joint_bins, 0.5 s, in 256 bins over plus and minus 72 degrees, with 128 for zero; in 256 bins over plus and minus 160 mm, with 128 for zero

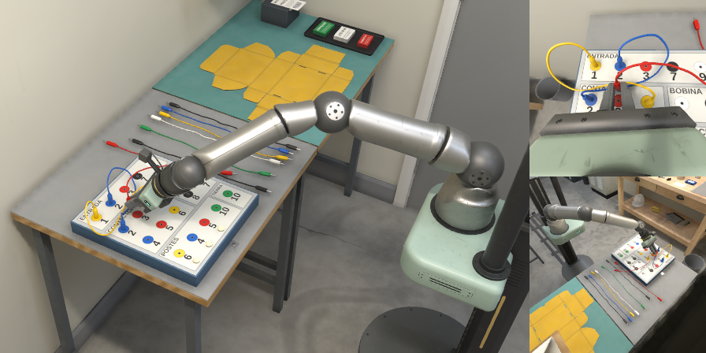R joints -15 71 43 53 90 -43 72, 789 385 79, 71 8 -70, 11 -99 0, 11. Torso joints 493. Camera -1 1363 1284, 30 -68 -67, -89 -45 6

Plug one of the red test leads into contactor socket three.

129 123 126 140 123 129 140 0 128
